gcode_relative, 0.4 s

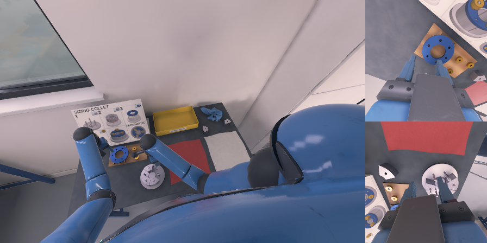R 407 14 114, -1 1 -100, -100 -7 1, 56. L 562 281 117, 1 0 -100, 24 -97 0, 54. Base. Camera 97 -27 876, 54 -22 -81, -38 -92 0

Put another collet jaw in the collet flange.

T1 G91 G1 X15.5 Y-81.7 Z-1.2 A-0.3 B-0.1 C-0.7 S55.8
